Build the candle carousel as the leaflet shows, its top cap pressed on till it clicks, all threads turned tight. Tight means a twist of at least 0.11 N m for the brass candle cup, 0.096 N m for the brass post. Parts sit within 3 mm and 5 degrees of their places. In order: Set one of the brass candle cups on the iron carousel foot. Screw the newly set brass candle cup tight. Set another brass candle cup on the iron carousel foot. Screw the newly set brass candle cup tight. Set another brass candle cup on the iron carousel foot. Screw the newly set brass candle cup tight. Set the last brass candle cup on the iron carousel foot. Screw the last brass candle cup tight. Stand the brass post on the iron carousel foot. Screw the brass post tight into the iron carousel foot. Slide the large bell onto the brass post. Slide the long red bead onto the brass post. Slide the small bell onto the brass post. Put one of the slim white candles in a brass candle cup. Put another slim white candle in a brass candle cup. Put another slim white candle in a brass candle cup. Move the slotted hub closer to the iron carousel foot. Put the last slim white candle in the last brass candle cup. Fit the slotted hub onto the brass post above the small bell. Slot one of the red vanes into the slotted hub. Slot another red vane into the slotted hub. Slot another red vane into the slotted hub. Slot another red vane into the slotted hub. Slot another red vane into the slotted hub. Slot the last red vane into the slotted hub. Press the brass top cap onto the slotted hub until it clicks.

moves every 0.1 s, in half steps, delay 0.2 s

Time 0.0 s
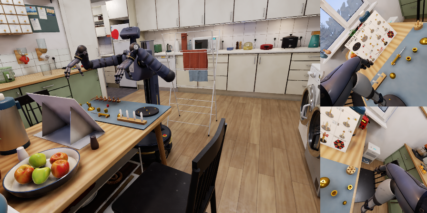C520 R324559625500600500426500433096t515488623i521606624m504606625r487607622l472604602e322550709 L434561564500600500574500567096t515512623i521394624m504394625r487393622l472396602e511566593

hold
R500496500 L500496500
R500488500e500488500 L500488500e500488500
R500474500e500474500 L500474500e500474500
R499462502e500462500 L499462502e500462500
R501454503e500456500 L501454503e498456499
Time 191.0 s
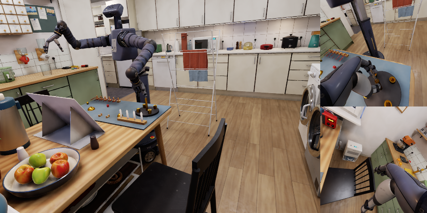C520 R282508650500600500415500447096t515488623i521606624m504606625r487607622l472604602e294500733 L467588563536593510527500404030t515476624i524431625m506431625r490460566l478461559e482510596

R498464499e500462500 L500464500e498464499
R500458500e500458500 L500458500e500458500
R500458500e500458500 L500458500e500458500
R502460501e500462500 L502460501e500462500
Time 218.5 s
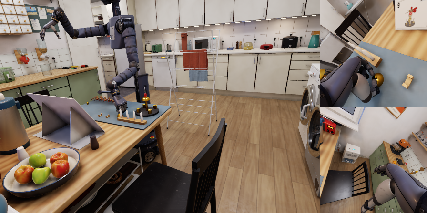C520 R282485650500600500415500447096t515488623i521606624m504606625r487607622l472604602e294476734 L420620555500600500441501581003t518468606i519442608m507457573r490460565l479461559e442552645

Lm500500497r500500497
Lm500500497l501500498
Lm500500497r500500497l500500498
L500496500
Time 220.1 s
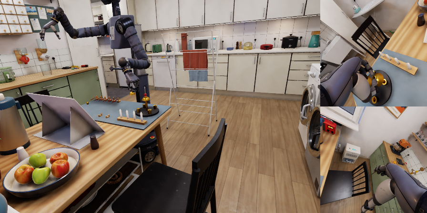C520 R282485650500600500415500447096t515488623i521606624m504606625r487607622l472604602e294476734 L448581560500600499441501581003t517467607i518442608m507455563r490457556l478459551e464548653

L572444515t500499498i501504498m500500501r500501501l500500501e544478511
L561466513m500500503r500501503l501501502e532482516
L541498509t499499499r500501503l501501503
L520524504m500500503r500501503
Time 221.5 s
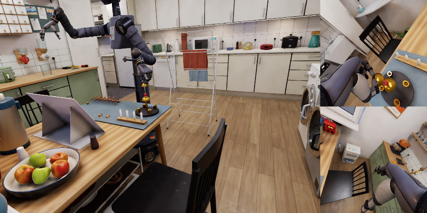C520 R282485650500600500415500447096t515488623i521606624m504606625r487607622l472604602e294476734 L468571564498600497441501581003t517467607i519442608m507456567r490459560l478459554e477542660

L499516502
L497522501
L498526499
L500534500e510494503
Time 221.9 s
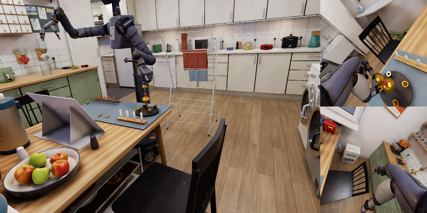C520 R282485651500600500415500447096t515488623i521606624m504606625r487607622l472604602e294476734 L468574564496600496441501581003t517467607i519442608m507456567r490459560l478459554e476543663

L502544501e521486503
L502540501e514490503
L500532500e501500503
L500524500
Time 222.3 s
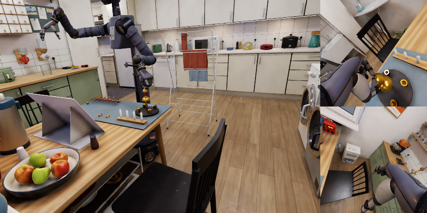C520 R282485650500600500415500447096t515488623i521606624m504606625r487607622l472604602e294476734 L468582564496600496441501580003t517467607i519442608m507456567r490459560l478459554e477542664

L500520500
hold
hold
hold
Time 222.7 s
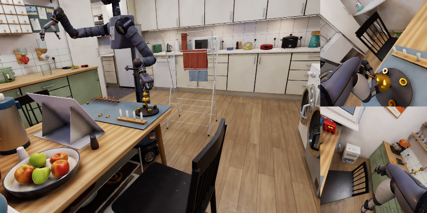C520 R282485650500600500415500447096t515488623i521606624m504606625r487607622l472604602e294476734 L468586563496600495441501580003t517467607i519442608m507456567r490459560l478459554e477542664

L500502500
hold
L500502500500498500500i500502499
L500502500500494500500t500500501i500501500
L500502500500492500500t500502500i500498500
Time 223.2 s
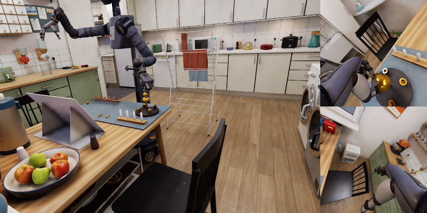C520 R282485651500600500415500447096t515488623i521606624m504606625r487607622l472604602e294476734 L468586564496600495441501580003t517467607i519442608m507456567r490459560l478459554e477542664

Lt500503500i500497500
Lt500505500i500495500
L500500500t500507500i499493500m500500502r500500502l500500501
L500490500t500504500m500501504r500501503l500502503
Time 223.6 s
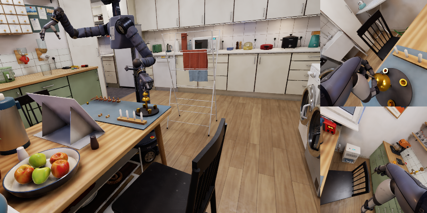C520 R282485650500600500415500447096t515488623i521606624m504606625r487607622l472604602e294476734 L468587564496600495437501578006t517469606i518440608m507456567r490459560l478459554e475543664

L500470500t500501500m500501505r500502503
L500452500m500500504r500501503l501501503
L500444500m500500503
L500446500t500499500r500500502l501500502
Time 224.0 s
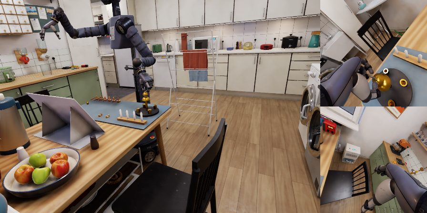C520 R282485650500600500415500447096t515488623i521606624m504606625r487607622l472604602e294476734 L468583564496600495438501578014t517474606i518434608m507457572r490460563l478461557e476542663

L500456500r500500502
L500472500l500500501e512490491
L500488500e509492496
hold
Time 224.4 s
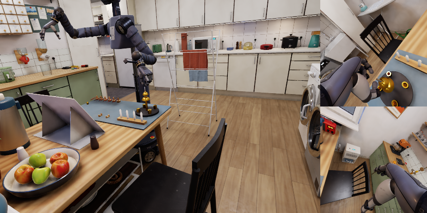C520 R282485650500600500415500447096t515488623i521606624m504606625r487607622l472604602e294476734 L468573564496600495437502578013t517473606i518433608m507457574r490460565l479461559e478541662

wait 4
L499500502
hold
hold
hold
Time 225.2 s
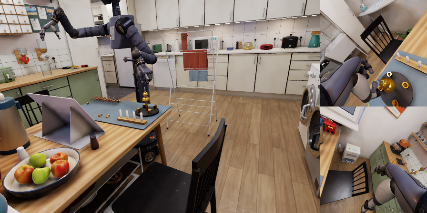C520 R282485650500600500415500447096t515488623i521606624m504606625r487607622l472604602e294476734 L468572564496600495438501578013t517473606i518433608m507457574r490460566l479461559e479540661

Lt500501501i500499502m500500501
Lt501506509i499491511m499499512
Lt501518517i501476517m498490532
Lt500531515i503467512m499462546
Lt499529508i506473504m501441536
Lt498521500i506487499m502456517
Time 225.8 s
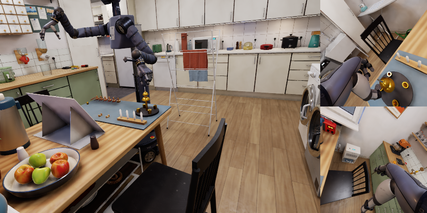C520 R282485650500600500415500447096t515488623i521606624m504606625r487607622l472604602e294476734 L468572564496600495438501578036t518485620i517415624m505452598r490460566l479461559e479540661

Lt498509498i504495499m501475501
Lt498504499m500489500
Li500499500m500493500
hold
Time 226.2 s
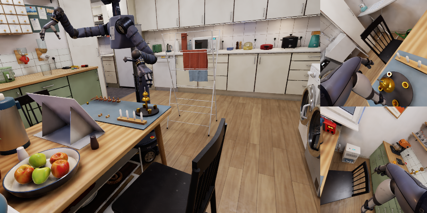C520 R282485650500600500415500447096t515488623i521606624m504606625r487607622l472604602e294476734 L468572564496600495438501578096t516511623i524394624m506399625r490460566l479461559e479540661

L496500491t500487502i500511502m500510500
L486500472t500484501i500512501m500512500
L475508447503502499500t500486501i500513500m500512500
L467524424504502497500t500490500i500510500m500512500
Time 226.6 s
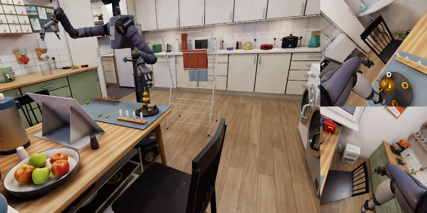C520 R282485651500600500415500447096t515488623i521606624m504606625r487607622l472604602e294476734 L468572562496600495438501578090t515505625i524401626m506400626r490460566l479461559e479541661

L460540411504502497500t500488500i500512500m500512500
L457548408502502497500t500488500i500512500m500512500
L458552410502502497500t500490500i500511500m500512500
L461552417502502497500t500491500i500512500m500512500e458492419
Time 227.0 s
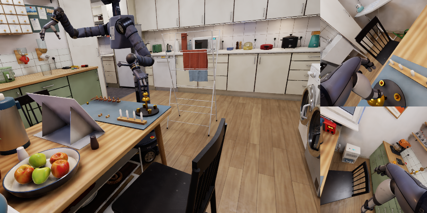C520 R282485650500600500415500447096t515488623i521606624m504606625r487607622l472604602e294476734 L459579544498600498439500579054t515487625i524418626m506417626r490460566l479461559e471542641

L466552429502504497500t500491500i500512500m500512500
L474550444t500490500i500506500m500505500
L484548463t500496500i500505500m500506500
L491546479t500496500
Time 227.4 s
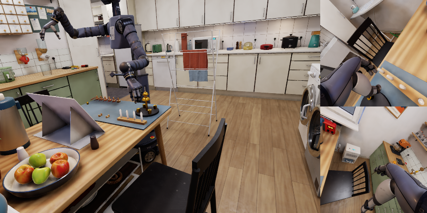C520 R282485650500600500415500447096t515488623i521606624m504606625r487607622l472604602e294476734 L452589530500600500440500580032t515477625i524431626m506430626r490460566l479461559e464541628

L495536493t500496499i500504499m500504499r500500499
L497518498t500498500i500501500m500501500r500499500
hold
Lr500500501
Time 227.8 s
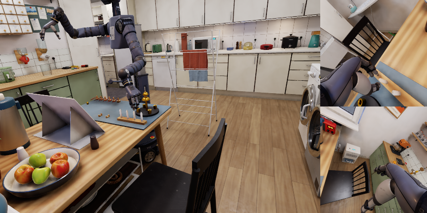C520 R282485650500600500415500447096t515488623i521606624m504606625r487607622l472604602e294476734 L450598526500600500440500580021t515471624i524435625m506435625r490460566l479461559e458540623

hold
L502508501
L502520501
L500530500
L501534498
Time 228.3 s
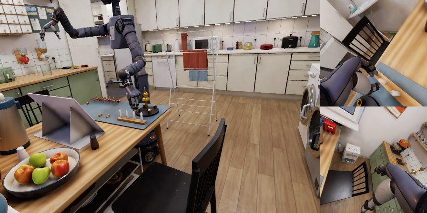C520 R282485650500600500415500447096t515488623i521606624m504606625r487607622l472604602e294476734 L450598526500600500440500580022t515472625i524434626m506434626r490460566l479461559e458541623

L500530500t500493500i500506500m500506500
L500518500
L500508500t500493500i500506500m500506500
Lt500494499i500506499m500506499
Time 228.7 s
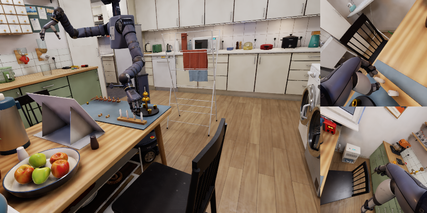C520 R282485650500600500415500447096t515488623i521606624m504606625r487607622l472604602e294476734 L450605525500600500441500580020t515470625i524436626m506436626r490460566l479461559e456541623

Lt500494500i500506500m500506500
Lt500499500i500503500m500505500
Lt501496498i499502499m500501499
Lt501491497i499503498m500502498r500500498l500499499
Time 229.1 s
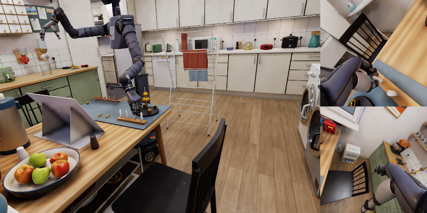C520 R282485650500600500415500447096t515488623i521606624m504606625r487607622l472604602e294476734 L450606525500600500441500580006t515464625i524443626m506443626r490460566l479461559e455541623

Lt501486495i499505498m500503497r500500497l501500497
Li499506498m500504498l501500497
Li499507498m500505498r500500497l501500497
Lr500500497
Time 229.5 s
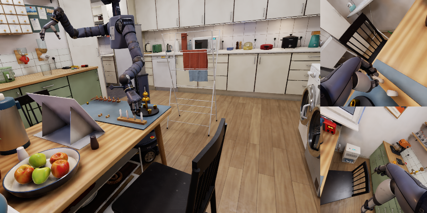C520 R282485650500600500415500447096t515488623i521606624m504606625r487607622l472604602e294476734 L450606525500600500440500580004t515463624i524443626m506444625r490460565l479461558e455541623

Lm499506497r500500497l500500498
L500486500r500500497l500500498
L501460503
L508434511i498507497m500504498r500499497l500499498
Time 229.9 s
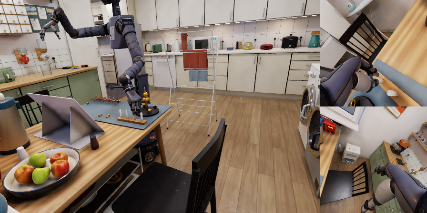C520 R282485650500600500415500447096t515488623i521606624m504606625r487607622l472604602e294476734 L450606525500600500440500580003t515462624i525443626m506444625r491460561l479461555e455541623

L519414527
L529406543e557496538
L536408554i497507498r499499499l500499499
L542412560
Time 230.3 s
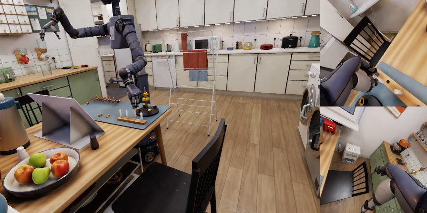C520 R282485650500600500415500447096t515488623i521606624m504606625r487607622l472604602e294476734 L452594528500600499440501580000t515460623i525442626m506447623r491459558l479460552e461541626

L545418564
L549426568i498509497r500499499l500499499
L555442578
L560466586e545490580
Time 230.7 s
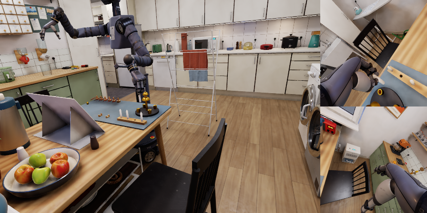C520 R282485650500600500415500447096t515488623i521606624m504606625r487607622l472604602e294476734 L461575540500600499440501580000t515459623i524441626m506448623r490459557l478459551e472540636

L563494588
L560520581
L549540568
L535552549
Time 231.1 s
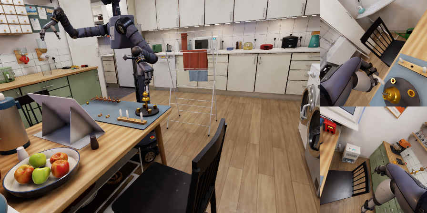C520 R282485650500600500415500447096t515488623i521606624m504606625r487607622l472604602e294476734 L473567557500600499441501580000t515459623i525441626m506448623r490458556l478458551e481538653

R498500499 L522560530
L511564517
L505566507e488506514
L501564503
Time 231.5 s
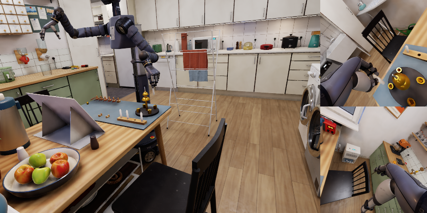C520 R282485651500600500415500447096t515488623i521606624m504606625r487607622l472604602e294476734 L481577568500600500440500580000t515459623i525441626m506448623r490458556l478458551e482538668

L500556500
L500540500
L500520500
hold
